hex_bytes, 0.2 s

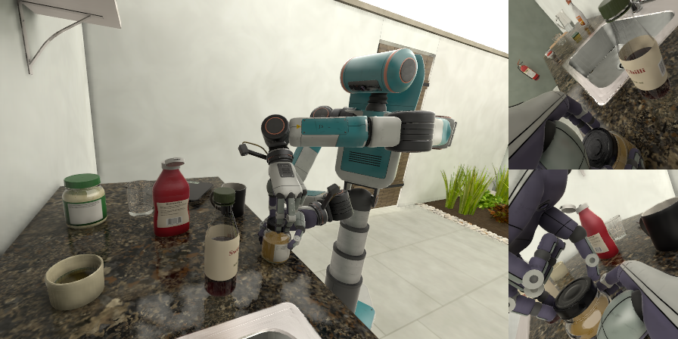R 74 307 511, -45 34 -82, -88 0 48, 60, tips 15 8 123, 21 83 123, 4 83 123, -13 82 120, -28 79 107. L 74 258 508, 1 100 0, -25 0 97, 50, tips 14 -13 122, 24 -77 123, 6 -79 123, -8 -29 64, -17 -31 56. Camera 355, 2 26 96, 100 -7 0

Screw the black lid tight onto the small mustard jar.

8067F180F8038007FF8348008008008008008008008008008008008008008008008087FA80A80B7FBC0A9FF800800800800800800800800800800800800800800800
